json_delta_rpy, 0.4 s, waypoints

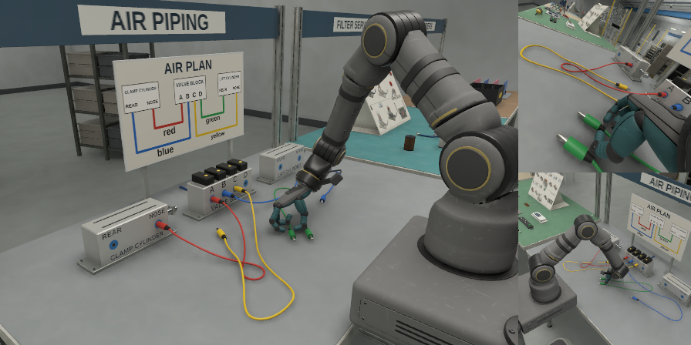R 422 -25 2, -24 23 -94, 70 72 0, 10, tips 15 24 90, 15 55 91, 5 36 62. Base. Camera -11 650 450, 57 -74 -35, -79 -61 1

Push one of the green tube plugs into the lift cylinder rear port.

{"arm": {"position": {"x": 0.0, "y": -0.1, "z": -4.6}, "rotation": {"roll": -0.1, "pitch": 0.0, "yaw": 0.0}, "thumb": {"thumb_x": 0.1, "thumb_y": -0.1, "thumb_z": 0.2}, "index": {"index_x": 0.1, "index_y": -0.4, "index_z": 0.3}, "middle": {"middle_x": 0.0, "middle_y": 0.0, "middle_z": 0.1}}}
